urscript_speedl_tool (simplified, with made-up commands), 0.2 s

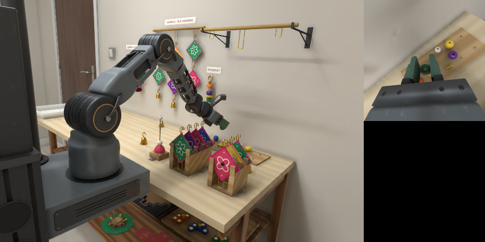R 216 287 1085, 81 54 25, 27 3 -96, 24. Base. Camera 410, 1 25 97, 100 -5 0

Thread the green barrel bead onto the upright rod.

speedl(in_tool([-0.010, 0.041, -0.239, -0.13, -0.01, 0.05]), a=5)
rq_move(255)
set_base([0.000, 0.000, 0.00])
